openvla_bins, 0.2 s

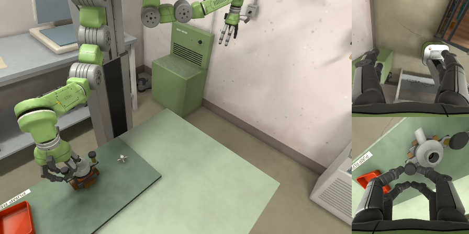R -364 184 696, -8 75 66, 95 -14 27, 24, tips 19 -20 147, 18 20 147, -18 7 143, -18 -7 143. L 308 -461 1266, -8 75 65, -52 53 -67, 126, tips 18 74 147, 18 -74 147, -18 -74 147, -18 74 147. Base. Camera 745, 8 -75 -65

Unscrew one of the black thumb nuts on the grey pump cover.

123 128 127 123 177 173 55 128 126 128 128 130 128 128 129 128 128 127 128 128 128 128 128 128 128 255 128 128 128 128 128 128 128 128 128 128 128 128 128 128 128
